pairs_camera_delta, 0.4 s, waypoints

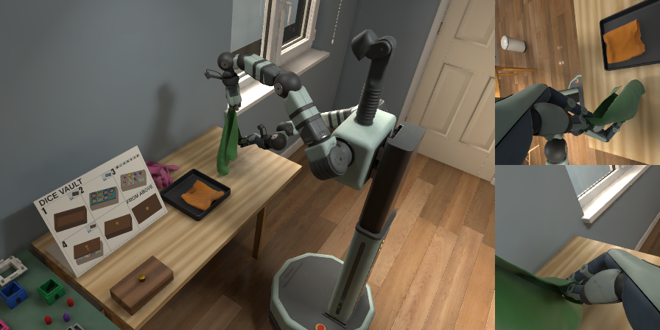R -30 -104 1797, -95 22 22, 13 -38 92, 0, tips 13 35 105, 19 43 106, 2 39 106, -10 38 102. L -58 -232 1631, 6 36 93, -23 -90 36, 0, tips 13 -39 105, 22 -43 106, 2 -39 105, -8 -36 47. Base. Camera 1194, 8 -78 -62

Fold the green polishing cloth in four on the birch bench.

R: position x=+14 y=-11 z=+10 rotation rx=+3.9 ry=-1.1 rz=-5.7 thumb thumb_x=+1 thumb_y=+16 thumb_z=-7 index index_x=-3 index_y=-10 index_z=-4 middle middle_x=+2 middle_y=-6 middle_z=-3 ring ring_x=+0 ring_y=+1 ring_z=+0 | L: position x=+3 y=+5 z=+3 rotation rx=+0.8 ry=+6.4 rz=+7.8 thumb thumb_x=+1 thumb_y=-16 thumb_z=-6 index index_x=-5 index_y=+11 index_z=-4 middle middle_x=+2 middle_y=+6 middle_z=-4 ring ring_x=+0 ring_y=+1 ring_z=+1
